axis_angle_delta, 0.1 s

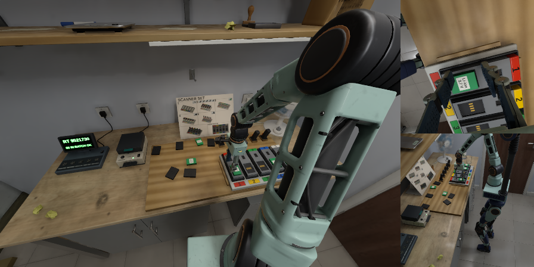R 412 -52 116, 0 0 -100, 99 14 0, 56. Base. Camera 3 130 703, 74 -4 -67, -6 -100 0

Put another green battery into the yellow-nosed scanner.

position: 2.1 4.9 -0.7; rotation: 0.00 0.00 -1.00 0.5; gripper: 5.6
base: 0.0 0.0 0.0
